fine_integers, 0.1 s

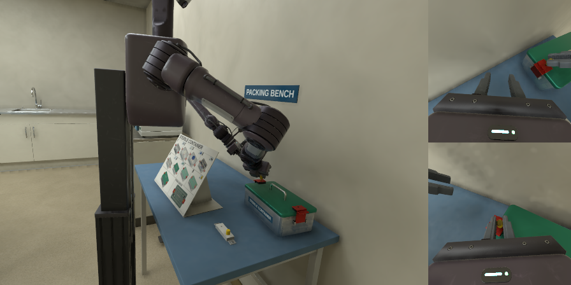R 514 95 138, 54 54 -64, 71 -71 0, 14. L 497 266 159, 69 -28 -67, -37 -93 0, 40. Base. Camera 84 -856 506, 19 96 -22, 98 -18 6
51448,9497,13773,-23885,-9891,-11157,1352,49711,26638,15863,26889,-5190,11879,4000,0,0,0

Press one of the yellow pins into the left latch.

51444,9455,13207,-23894,-9892,-11159,0,49706,26625,15870,26894,-5195,11877,4000,-9,2,1
